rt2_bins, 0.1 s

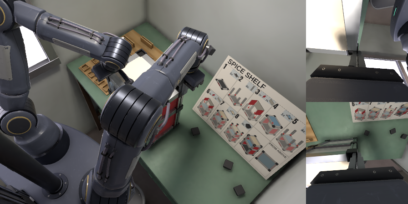R 461 -199 1067, 0 0 -100, -24 -97 0, 3. L 357 65 1071, 12 49 -86, -97 24 0, 3. Base. Camera 13 -394 1746, 43 31 -85, 59 -81 0

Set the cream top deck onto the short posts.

0 128 128 127 128 127 128 217 128 128 127 128 128 128 218 128 128 128
